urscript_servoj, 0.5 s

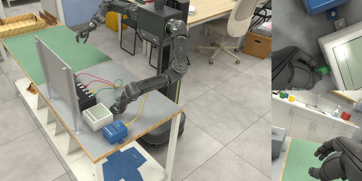R joints 68 87 -73 136 36 -59 96, 482 -300 183, 36 25 -90, 87 -42 24, 27, tips 13 33 104, 18 73 105, 3 73 106, -9 32 49, -18 32 45. L joints 56 45 -53 62 91 -69 116, 638 280 47, 39 -85 -36, 8 -36 93, 0, tips 16 -43 101, 18 -58 107, 3 -50 106, -8 -32 49, -18 -32 46. Torso joints 676. Base. Camera 1152 1149 912, -50 -63 -60, -79 62 1
servoj([1.1954, 1.5167, -1.2709, 2.3760, 0.6347, -1.0291, 1.6691]) # right
rq_move(169) # right
set_thumb([0.013, 0.033, 0.104]) # right
set_index([0.018, 0.073, 0.105]) # right
set_middle([0.003, 0.073, 0.106]) # right
set_ring([-0.009, 0.032, 0.049]) # right
set_little([-0.018, 0.032, 0.045]) # right
servoj([0.9832, 0.7904, -0.9315, 1.0840, 1.5816, -1.2073, 2.0267]) # left
rq_move(255) # left
set_thumb([0.016, -0.043, 0.101]) # left
set_index([0.018, -0.058, 0.107]) # left
set_middle([0.003, -0.050, 0.106]) # left
set_ring([-0.008, -0.032, 0.049]) # left
set_little([-0.018, -0.032, 0.046]) # left
set_torso([0.676])
set_base([0.000, 0.000, 0.0000])

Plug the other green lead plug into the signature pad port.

servoj([1.1952, 1.5112, -1.2713, 2.3698, 0.6360, -1.0298, 1.6663]) # right
rq_move(168) # right
set_thumb([0.013, 0.034, 0.104]) # right
set_index([0.018, 0.073, 0.106]) # right
set_ring([-0.008, 0.032, 0.049]) # right
set_little([-0.017, 0.032, 0.045]) # right
servoj([0.9993, 0.7573, -0.9343, 1.0289, 1.5766, -1.2116, 2.0042]) # left
set_thumb([0.015, -0.046, 0.099]) # left
set_index([0.017, -0.047, 0.105]) # left
set_middle([0.004, -0.049, 0.105]) # left
set_ring([-0.009, -0.032, 0.050]) # left
set_little([-0.017, -0.032, 0.046]) # left
